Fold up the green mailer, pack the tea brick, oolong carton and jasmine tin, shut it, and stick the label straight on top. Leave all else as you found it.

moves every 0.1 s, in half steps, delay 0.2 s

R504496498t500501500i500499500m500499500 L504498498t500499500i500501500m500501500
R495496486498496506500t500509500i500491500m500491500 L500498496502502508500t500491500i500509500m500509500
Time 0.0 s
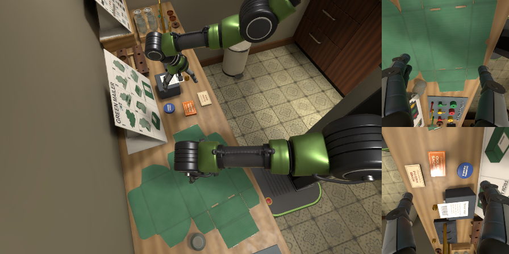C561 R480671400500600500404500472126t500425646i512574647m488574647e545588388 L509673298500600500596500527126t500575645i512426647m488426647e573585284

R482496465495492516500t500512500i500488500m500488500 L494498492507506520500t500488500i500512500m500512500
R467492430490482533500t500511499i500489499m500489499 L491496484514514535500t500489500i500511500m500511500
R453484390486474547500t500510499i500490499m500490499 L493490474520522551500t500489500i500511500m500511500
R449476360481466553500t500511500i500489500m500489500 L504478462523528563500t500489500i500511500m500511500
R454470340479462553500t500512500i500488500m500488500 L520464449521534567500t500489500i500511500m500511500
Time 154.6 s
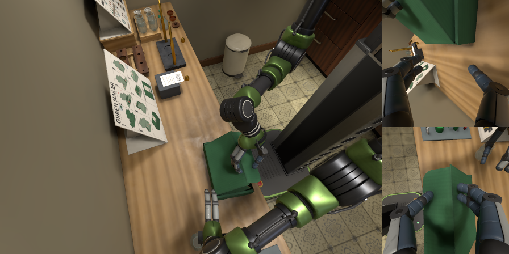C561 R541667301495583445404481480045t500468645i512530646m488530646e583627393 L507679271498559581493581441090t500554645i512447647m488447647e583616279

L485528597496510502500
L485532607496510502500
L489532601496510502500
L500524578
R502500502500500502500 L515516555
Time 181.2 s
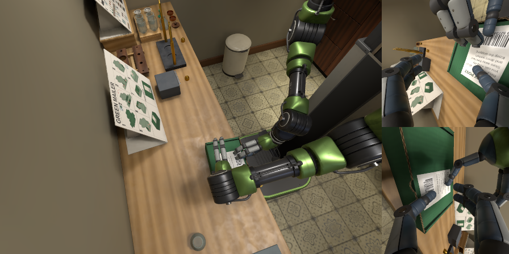C561 R541681317419553475450415484033t500473646i512523647m488523647e598616410 L522675318503547588524585453105t500569642i512447647m488447647e597610297

R503450612500470500500 L541458394491482522500t500503499
R504446628500464500500 L544454380489478527500t500485505
R503442636500462502500 L546452374489476527500t500476507
R504444628500464502500 L546454372487476527500t500478506
R503452612500468502500 L546456370487476527500t500486503
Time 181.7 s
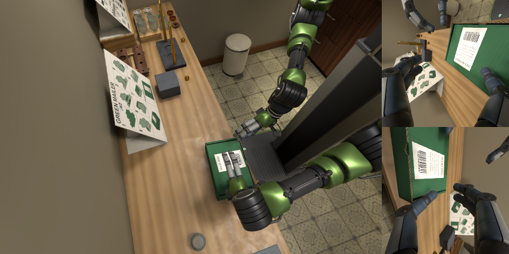C561 R541670338427554458453416474030t500476646i512523647m488523647e609612434 L528667297484552584517585451104t500568642i512447647m488447647e611614297

R504464582500476502500 L540462384489480525500
R502478548 L532470408493484520500
R501490522 L521480441495490512500
L510490467
L503496488498498502500
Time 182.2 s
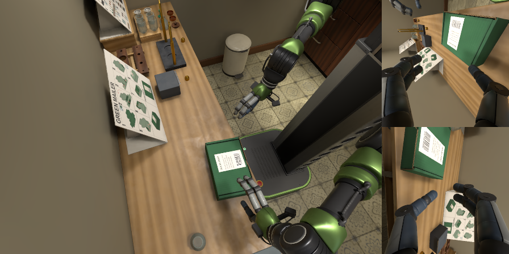C561 R542663354434553447458415467030t500476646i512523647m488523647e625606444 L535659275464553577510584447090t500555645i512447647m488447647e618615298

hold
hold
hold
hold
hold
L495504518502504496500
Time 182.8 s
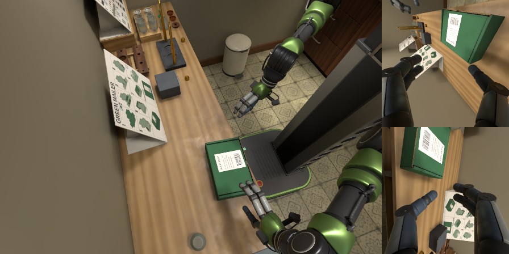C561 R542663354434553447459415467030t500476646i512523647m488523647e625606444 L535659273463553576510584447090t500554645i512447647m488447647e618615297

L486510539504508492500
L471518567507514484500
L462526590509518478500
L455530606511522473500
L451532614511524473500
L452532616513524471500
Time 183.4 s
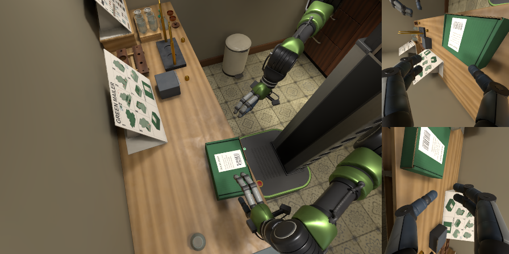C561 R542663354434553447459415467030t500476646i512523647m488523647e625606444 L531662284475553581514585449090t500554645i512447647m488447647e613614296

L452532616513524473500
L457534610511522475500
L463536602507516482500
L472536581503510488500
L483534561
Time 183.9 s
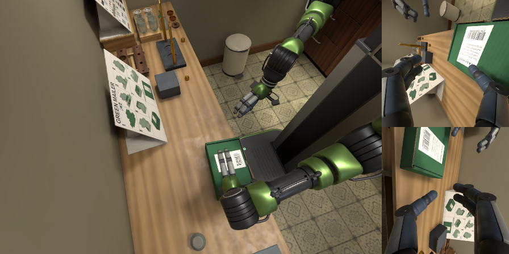C561 R541663354434553447459415467030t500476646i512523647m488523647e625606444 L521669308499548588522586453090t500554645i512447647m488447647e597610295

L492534534
L497534516
L500532504
L502528500
hold
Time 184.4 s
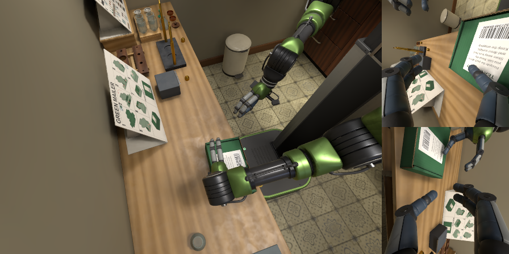C561 R542663354434553447459415467030t500476646i512523647m488523647e625606444 L518677318504547588524585453090t500554645i512447647m488447647e591608296

L502506500
L502490502t500506500
L504476504t500507500
L516472505t500507499
L528476507t500503499
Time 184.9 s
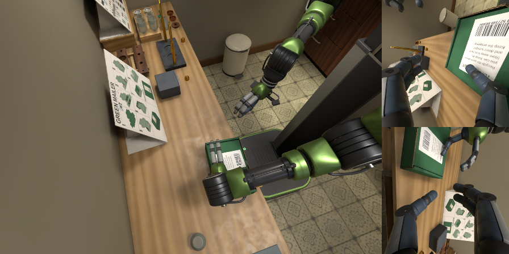C561 R542663354434553447459415467030t500476646i512523647m488523647e625606444 L518678318503548588524585453087t500551646i512447647m488447647e591608296

L540490506t500499500
L538500506
L528514505
L514524503
L504526500
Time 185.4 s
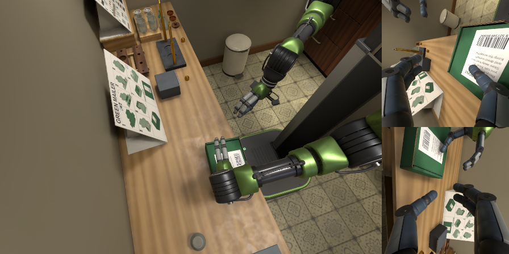C561 R542663354434553447459415467030t500476646i512523647m488523647e625606444 L524675319503548588524585453091t500555645i512447647m488447647e599611298

L502524500
hold
L502506502t500505500
L502490504
L504476504t500509499
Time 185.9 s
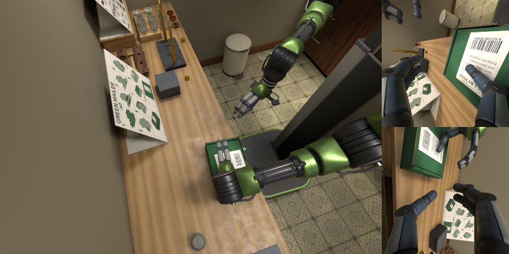C561 R542663354434553447459415467030t500476646i512523647m488523647e625606444 L525679319503548588524585453084t500548646i512447647m488447647e598611298

L514472505t500509499
L524474505t500505499
L536486506t500499500
L542498506
L532510506
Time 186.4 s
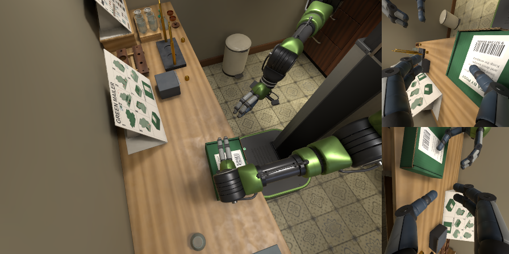C561 R541663354434553447459415467030t500476646i512523647m488523647e625606444 L527675320503548588524585453093t500557645i512447647m488447647e603612299

L520520503
L508526502t500499500
L504526500
L502520500
L502512502
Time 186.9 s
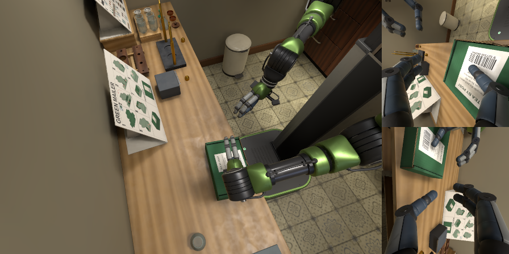C561 R542663354434553447459415467030t500476646i512523647m488523647e625606444 L532678320503547588524585453089t500553645i512447647m488447647e606613300

L502496504t500506500
L500480504t500509500
L502466498t500509500
L501456488t500507500
L504450466500498504500t500501500
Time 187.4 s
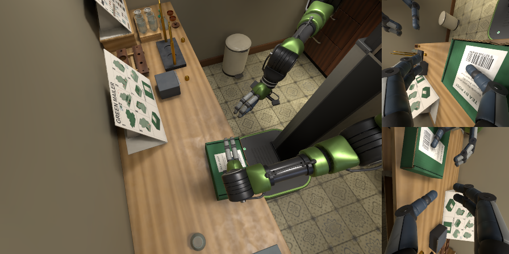C561 R542663354434553447459415467030t500476646i512523647m488523647e625606444 L532678320503548588524585453090t500554646i512447647m488447647e606613300

L509448439498494508500t500498500
L512450409495486516500t500497500
L514454385491480522500
L518456371489476529500
L518458365487474531500
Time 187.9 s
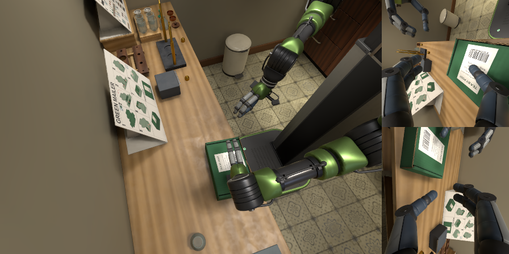C561 R542663354434553447459415467030t500476646i512523647m488523647e625606444 L532668309496549587521585453091t500555646i512447647m488447647e612614299

L517460363487474531500
L518464369487476529500
L515470391489480525500
L510478421491484518500
L506486456
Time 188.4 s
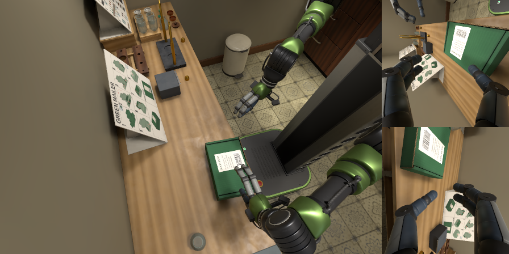C561 R542663354434553447459415467030t500476646i512523647m488523647e625606444 L535660281471553580512585449090t500555646i512447647m488447647e618615298

L503492480
hold
hold
hold
hold
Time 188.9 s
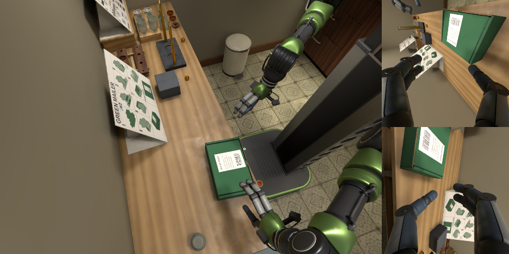C561 R542663354434553447459415467030t500476646i512523647m488523647e625606444 L535658273463553576510584447090t500555646i512447647m488447647e619615298

hold
hold
hold
hold
hold
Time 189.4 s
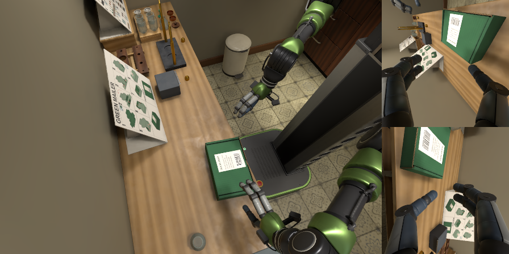C561 R542663354434553447459415467030t500476646i512523647m488523647e625606444 L535658273463553576510584447090t500555646i512447647m488447647e619615298

L502500500
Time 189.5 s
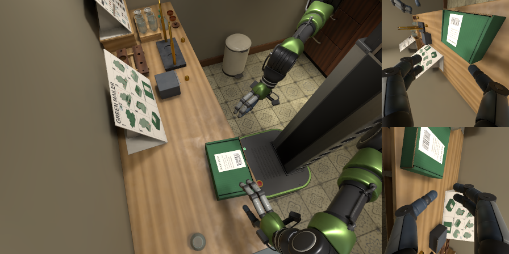C561 R542663354434553447459415467030t500476646i512523647m488523647e625606444 L535658273463553576510584447090t500555646i512447647m488447647e619615298

done
